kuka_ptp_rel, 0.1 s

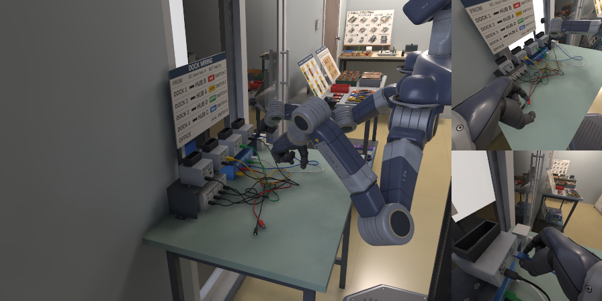R joints 12 58 -53 61 -8 -96 124, 685 -230 137, 54 -6 -84, 2 -100 8, 2, tips 16 35 124, 16 59 125, 7 45 62, -10 43 56, -22 42 51. L joints 79 58 -41 109 95 -107 3, 363 302 273, -15 -34 -93, -91 42 -1, 15, tips 15 -26 124, 15 -68 126, 6 -43 74, -10 -40 66, -21 -39 59. Torso joints 551. Base. Camera 113 1240 714, 42 -83 -38, -90 -43 -6

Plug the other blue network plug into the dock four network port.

R: PTP_REL {A1 -0.22, A2 0.18, A3 0.08, A4 -0.42, A5 0.05, A6 0.15, A7 0.03}
R: GRIP(0.0)
R: SET_thumb({thumb_x 1.5, thumb_y 9.0, thumb_z -6.0})
R: SET_index({index_x 1.8, index_y -8.3, index_z -6.1})
L: GRIP(14.5)
